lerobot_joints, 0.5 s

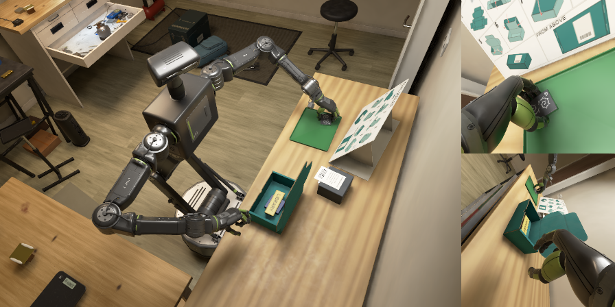R joints 75 88 -88 117 -56 31 95, 436 -288 990, 52 10 -85, 14 97 20, 41, tips 15 19 125, 24 75 126, 6 76 125, -10 40 67, -21 40 60. L joints 91 71 -117 86 62 -34 49, 527 479 879, 0 -1 -100, -97 -25 0, 49, tips 15 -15 124, 21 -79 125, 4 -79 125, -13 -78 122, -27 -75 109. Torso joints 450. Base. Camera 751 -705 2138, -36 49 -79, 87 47 -11
{"right_j1.pos": 75.3, "right_j2.pos": 87.8, "right_j3.pos": -88.0, "right_j4.pos": 116.5, "right_j5.pos": -56.5, "right_j6.pos": 31.3, "right_j7.pos": 94.8, "right_grip.pos": 43, "right_thumb_x.pos": 14.8, "right_thumb_y.pos": 18.8, "right_thumb_z.pos": 124.8, "right_index_x.pos": 23.8, "right_index_y.pos": 74.7, "right_index_z.pos": 125.6, "right_middle_x.pos": 6.2, "right_middle_y.pos": 75.6, "right_middle_z.pos": 125.1, "right_ring_x.pos": -9.7, "right_ring_y.pos": 40.4, "right_ring_z.pos": 66.7, "right_little_x.pos": -20.9, "right_little_y.pos": 39.5, "right_little_z.pos": 59.6, "left_j1.pos": 91.1, "left_j2.pos": 71.1, "left_j3.pos": -117.0, "left_j4.pos": 85.7, "left_j5.pos": 62.5, "left_j6.pos": -34.3, "left_j7.pos": 49.4, "left_grip.pos": 51, "left_thumb_x.pos": 15.4, "left_thumb_y.pos": -14.6, "left_thumb_z.pos": 124.2, "left_index_x.pos": 21.2, "left_index_y.pos": -78.7, "left_index_z.pos": 125.1, "left_middle_x.pos": 3.9, "left_middle_y.pos": -78.6, "left_middle_z.pos": 124.9, "left_ring_x.pos": -12.8, "left_ring_y.pos": -77.9, "left_ring_z.pos": 121.8, "left_little_x.pos": -27.3, "left_little_y.pos": -75.1, "left_little_z.pos": 109.2, "t1.pos": 449.9, "forward.pos": 0.0, "left.pos": 0.0, "turn_left.pos": 0.0}

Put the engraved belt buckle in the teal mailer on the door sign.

{"right_j1.pos": 75.3, "right_j2.pos": 87.8, "right_j3.pos": -88.0, "right_j4.pos": 116.6, "right_j5.pos": -56.5, "right_j6.pos": 31.3, "right_j7.pos": 94.8, "right_grip.pos": 43, "right_thumb_x.pos": 14.8, "right_thumb_y.pos": 18.9, "right_thumb_z.pos": 124.8, "right_index_x.pos": 23.7, "right_index_y.pos": 74.6, "right_index_z.pos": 125.6, "right_middle_x.pos": 6.1, "right_middle_y.pos": 75.8, "right_middle_z.pos": 125.9, "right_ring_x.pos": -9.7, "right_ring_y.pos": 40.5, "right_ring_z.pos": 66.5, "right_little_x.pos": -20.7, "right_little_y.pos": 39.5, "right_little_z.pos": 59.6, "left_j1.pos": 96.7, "left_j2.pos": 74.3, "left_j3.pos": -113.4, "left_j4.pos": 89.3, "left_j5.pos": 67.1, "left_j6.pos": -42.4, "left_j7.pos": 43.3, "left_grip.pos": 35, "left_thumb_x.pos": 15.4, "left_thumb_y.pos": -32.1, "left_thumb_z.pos": 121.3, "left_index_x.pos": 21.1, "left_index_y.pos": -68.4, "left_index_z.pos": 123.5, "left_middle_x.pos": 4.0, "left_middle_y.pos": -73.2, "left_middle_z.pos": 124.0, "left_ring_x.pos": -12.5, "left_ring_y.pos": -76.0, "left_ring_z.pos": 121.3, "left_little_x.pos": -27.4, "left_little_y.pos": -74.9, "left_little_z.pos": 109.2, "t1.pos": 449.9, "forward.pos": 0.0, "left.pos": 0.0, "turn_left.pos": 0.0}
